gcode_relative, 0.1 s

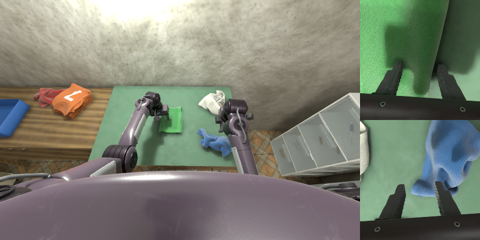R 443 -211 152, 14 0 -99, -99 0 -14, 44. L 566 106 21, 0 -18 -98, 0 98 -18, 51. Base. Head 0 60. Camera 122 0 780, 50 0 -87, 0 -100 0

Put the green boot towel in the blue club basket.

T2 G91 G1 X0.0 Y-0.7 Z0.3 A0.0 B0.0 C0.0 S37.5
